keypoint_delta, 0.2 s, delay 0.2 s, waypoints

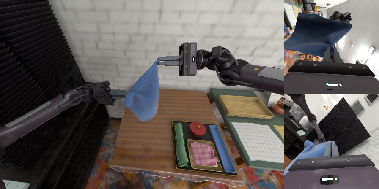R 68 196 373, -100 1 -7, -5 -80 59, 3. L -76 332 343, 93 -26 -27, -27 -96 -2, 9. Base. Head 6 44. Camera 1453, 0 70 72, 100 0 0

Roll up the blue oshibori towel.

R504494499499500499499493504 L500505499501504502499496502 B500499500
